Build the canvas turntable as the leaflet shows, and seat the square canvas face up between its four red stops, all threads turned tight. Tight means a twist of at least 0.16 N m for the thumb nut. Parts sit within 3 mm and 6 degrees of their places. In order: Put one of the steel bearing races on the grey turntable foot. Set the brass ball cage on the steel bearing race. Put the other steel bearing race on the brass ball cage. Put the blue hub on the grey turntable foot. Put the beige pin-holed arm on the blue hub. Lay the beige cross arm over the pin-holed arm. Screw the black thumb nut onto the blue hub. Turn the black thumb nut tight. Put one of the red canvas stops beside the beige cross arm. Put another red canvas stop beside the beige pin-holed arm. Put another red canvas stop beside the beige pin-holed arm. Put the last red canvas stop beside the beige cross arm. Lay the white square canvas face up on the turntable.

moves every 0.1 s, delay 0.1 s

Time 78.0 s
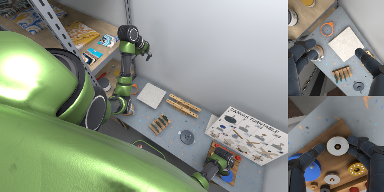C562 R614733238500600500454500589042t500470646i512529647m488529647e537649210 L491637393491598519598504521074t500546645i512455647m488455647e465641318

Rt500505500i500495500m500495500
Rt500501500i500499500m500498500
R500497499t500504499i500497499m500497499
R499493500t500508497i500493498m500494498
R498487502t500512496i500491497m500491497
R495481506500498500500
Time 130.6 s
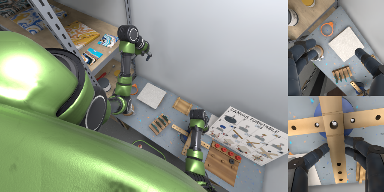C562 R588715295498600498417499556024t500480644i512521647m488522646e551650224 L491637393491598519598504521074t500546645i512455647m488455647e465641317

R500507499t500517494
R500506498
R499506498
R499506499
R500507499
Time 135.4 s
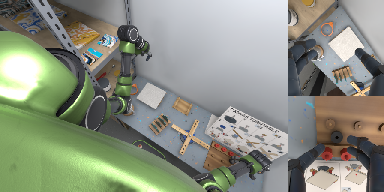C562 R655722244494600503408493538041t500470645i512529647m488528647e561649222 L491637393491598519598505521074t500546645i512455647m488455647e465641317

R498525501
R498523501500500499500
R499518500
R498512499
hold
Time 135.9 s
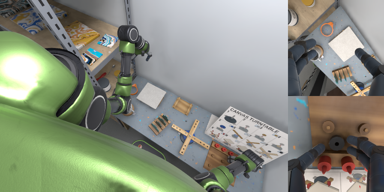C562 R654732245494600502408494538041t500470645i512529647m488528647e563649223 L491637393491598519598505521074t500546645i512455647m488455647e465641317

hold
hold
Rt500504501i500495500m500495500 L502504496
Ri500494500m500494500 L506511493498500499500
Rt500505500 L513522488497500498500
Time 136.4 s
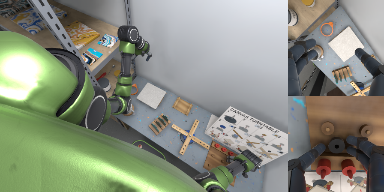C562 R654733244495600503408494538038t500472646i512527647m488526647e563649223 L492638393491598519598504522074t500546645i512455647m488455647e465641317

Rt500506500i500494500m500494500 L519531483495500498500
Rt500506500i500494500m500494500 L522537480495500498500
Rt500506500i500494500m500494500 L523538479495500497500
Rt500501500i500494500m500499500 L519531483496500497500
Rt500504499i500497499m500497499 L513523487496500498500
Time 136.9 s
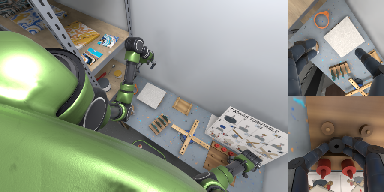C562 R654733245495600503408494538025t500478646i512520647m488520647e563649223 L500651386494599512598503521074t500546645i512455647m488455647e465644308

R500497500t500509496i500494497m500493497 L507512493
R500494500t500511496i500493497m500492497
R499489500
R496484501m500492498
R487480504
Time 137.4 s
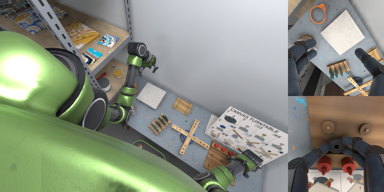C562 R654731245495600503408494538023t500479645i512519647m488519647e563649223 L503656383495600509598503521074t500546645i512455647m488455647e465645305

R477477508500499500500
R466478512
R460480514500498500500t500510497i500492497m500491497
R464484513t500511496i500491497m500490497
R473489509t500513496i500490497m500489497
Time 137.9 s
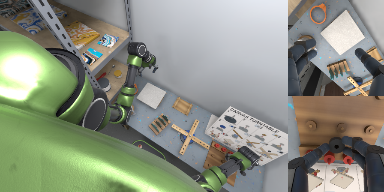C562 R643722249495600502407495537023t500479645i512519646m488519647e553650220 L503656383495599509598503521074t500546645i512455647m488455647e465645305

R485494505501499501500
Ri500490497
Rm500489496
hold
hold
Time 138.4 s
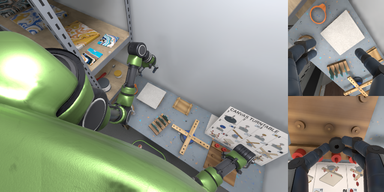C562 R638720251494600503407494536022t500480645i512519647m488519647e548650218 L503656383495600509598503521074t500546645i512455647m488455647e465645305

hold
B499500497
B497501488
B494502475
B492503461
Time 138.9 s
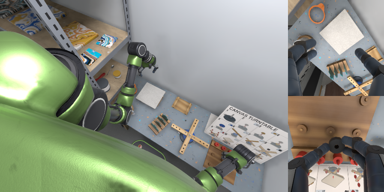C562 R638720251494600503407494536022t500480645i512519647m488519647e548650218 L503656383495600509598503521074t500546645i512455647m488455647e464645304

B489503449
B486504439
B484505432
B483506426
B483506422
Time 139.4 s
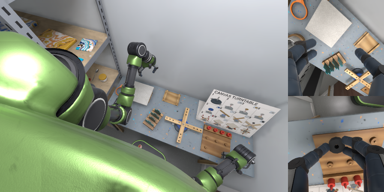C562 R638720251494600503407493536022t500480645i512519647m488519647e549650220 L503656383495599509598503521074t500546645i512455647m488455647e463645305

B483506421
B483505423
B484505428
B485505435
B487504444
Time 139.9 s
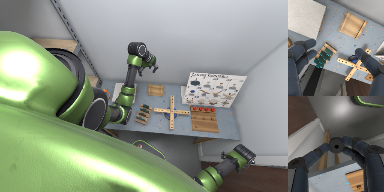C562 R638720251494600503407493536022t500480645i512519647m488519647e549650220 L503656383495599509598503521074t500546645i512455647m488455647e464645305

B490503454
B493502467
B496501480
hold
hold
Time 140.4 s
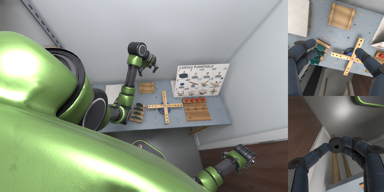C562 R638720252494600503407494536022t500480645i512519647m488519647e549650219 L503656384495599509598503521074t500546645i512455647m488455647e465645306

hold
hold
hold
hold
hold
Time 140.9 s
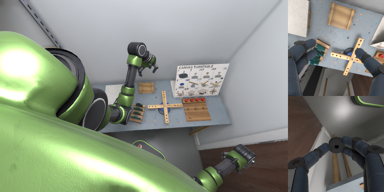C562 R638720251494600503407494536022t500480645i512519647m488519647e548650218 L503656383495600509598503521074t500546645i512455647m488455647e465645305

hold
hold
R494499505
R486497512
R474495524500499500500
R464493533
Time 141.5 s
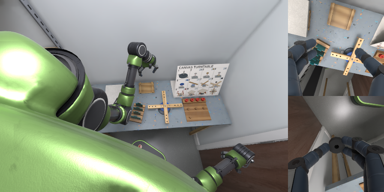C562 R636720253494600503407494536022t500480645i512519647m488519647e547650217 L503656383495600509598503521074t500546645i512455647m488455647e465645305

R455492541
R452491546500499500500
R450491548
R450492549501498501500
R449492549
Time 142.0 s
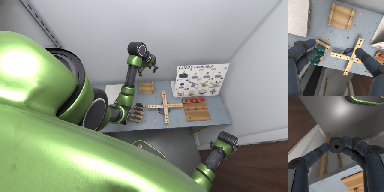C562 R619717270495600502406495535022t500480645i512519647m488519647e545650214 L503656383495600509598503521074t500546645i512455647m488455647e465645305

R449492549501498501500
R449492549
R449492549500499501500
R449492550500499501500
R449493549
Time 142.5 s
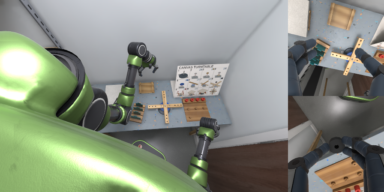C562 R598714291495600503406495532022t500480645i512519647m488519647e548650217 L503656383495599509598503521074t500546645i512455647m488455647e465645305

R449493550501498501500
R449493549
R449494549
R450494549500499501500
R450494550500499501500
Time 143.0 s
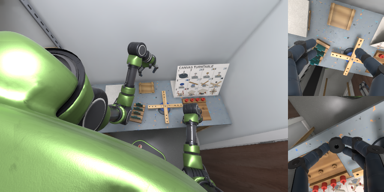C562 R577711312495600503405494531022t500480645i512519647m488519647e551649230 L503656383495599509598503521074t500546645i512455647m488455647e465645305

R450495549500498501500
R449497549
R449499548
R451501547500499501500
R455502543
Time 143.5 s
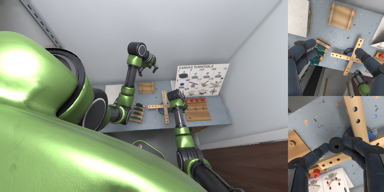C562 R556710333495600502404494529022t500480645i512519647m488519647e547644251 L503656383495600509598503521074t500546645i512455647m488455647e465645304

R464503534
R474503524501499501500
R486501512
R494500504
hold
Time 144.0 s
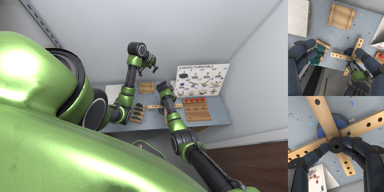C562 R541712347494600502404494528022t500480645i512519647m488519647e541635268 L503656383496600509598503521074t500546645i512455647m488455647e465645304

hold
hold
hold
hold
hold
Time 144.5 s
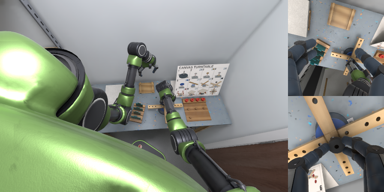C562 R541712348494600502404493527022t500480645i512519647m488519647e541635268 L503656383496600509598503521074t500546645i512455647m488455647e465645304

R502499498
R503499497
R504500496
R504501496
R503503497
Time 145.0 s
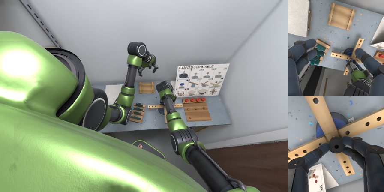C562 R541712348494600502404493527022t500480645i512519647m488519647e541635268 L503656383496600509598503521074t500546645i512455647m488455647e465645304

R502504498
R501505498
R500506498
R500506498
R500506499
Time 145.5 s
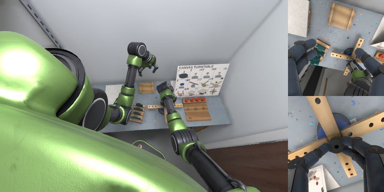C562 R542714347494600502404493528022t500480645i512519647m488519647e542635268 L503656383496600509598503521074t500546645i512455647m488455647e465645304

R500505499
R500504499
hold
R501501498t500512496i500489496m500488496
R501499498
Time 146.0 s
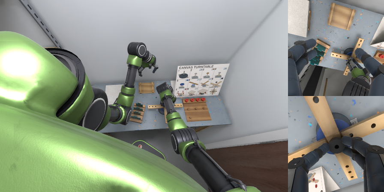C562 R542716347494600502404493527022t500480645i512519646m488519647e541634269 L503656383496600509598502521074t500546645i512455647m488455647e465645304

hold
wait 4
R501499497500508499500t500518493i500485494m500483493
R500499497500519499500t500521491i500482493m500480492
R500499496500536500500t500522491i500481493
R499498496499550500500
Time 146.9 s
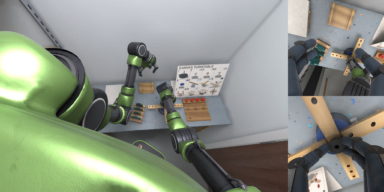C562 R542716347494600503406494535021t500481645i512518646m488519646e541634270 L503656383496600509598503521074t500546645i512455647m488455647e465645304

R499498495499560500500
R499498496499565500500
R499498496499567500500
R499498496499568501500
R499498497499568501500
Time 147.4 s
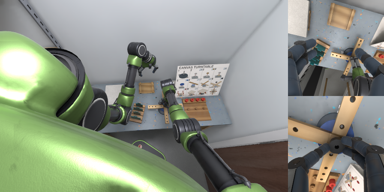C562 R542716346498600506463494593021t500481645i512518646m488519646e543627279 L503656383495600509598503521074t500546645i512455647m488455647e465645304

R499498497500567501500
R499498498500567500500
R499498498500567500500
R500498499500568501500
R500498499500568501500
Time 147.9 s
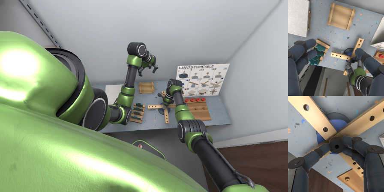C562 R541716346504600505557494582021t500481645i512518647m488519646e549629277 L503656383496600509598503521074t500546645i512455647m488455647e465645304

R501498499501568501500
R501498499501568500500
R501498499501568500500
R502498499501568500500
R502499499501568500500
